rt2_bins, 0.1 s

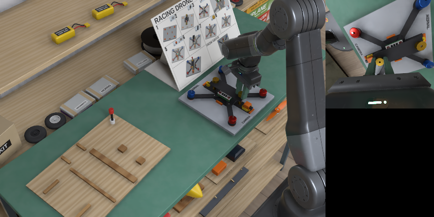R 477 -257 933, 1 0 -100, 96 -27 1, 22. Base. Camera -73 733 2004, 47 -50 -73, -72 -70 1

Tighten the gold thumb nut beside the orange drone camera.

0 128 128 128 128 128 85 255 128 128 128
